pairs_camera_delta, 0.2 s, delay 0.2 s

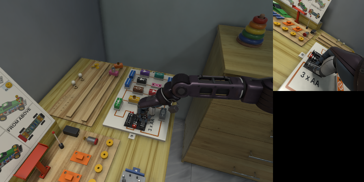R 27 111 650, -13 84 53, -96 -25 16, 2, tips 12 29 104, 13 50 106, 6 37 53, -9 35 47, -18 35 43. Base. Camera 568, 2 -72 -70

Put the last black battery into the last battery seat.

position x=+0 y=+3 z=+2 rotation rx=-6.2 ry=-1.2 rz=+1.2 grip=-2 thumb thumb_x=+2 thumb_y=+12 thumb_z=-3 index index_x=+2 index_y=-11 index_z=-4 middle middle_x=+0 middle_y=+0 middle_z=+0 ring ring_x=+0 ring_y=+0 ring_z=+0 little little_x=+0 little_y=+0 little_z=+0 | base forward=+0 left=+0 turn_left=+0.0
